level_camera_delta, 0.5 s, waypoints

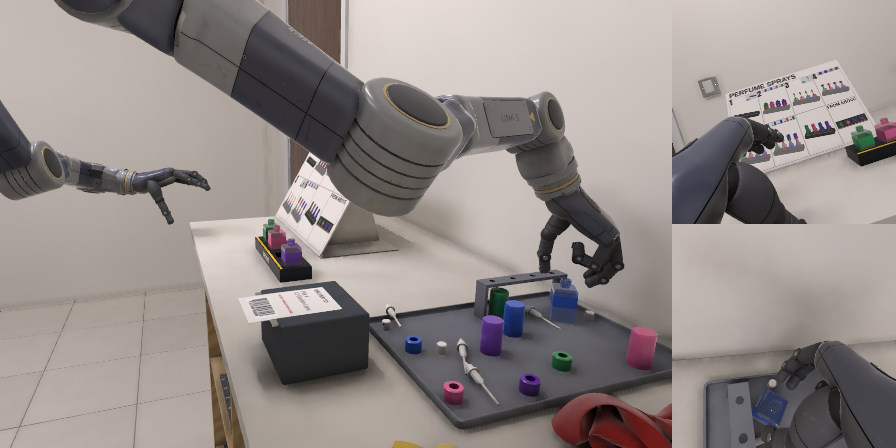R 349 227 651, -8 97 24, 95 15 -27, 48, tips 15 16 124, 24 78 125, 6 78 125, -10 40 66, -22 39 60. L -363 220 1110, 73 66 -15, -67 66 -33, 96, tips 15 12 123, 21 -106 124, 4 -106 125, -13 -107 122, -28 -104 102. Base. Camera 1149, 0 24 97, 100 -1 0

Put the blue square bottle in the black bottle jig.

R500530500500500500501t500500500i500500500m500500500r500500499l501500500 L500500500 B501500501
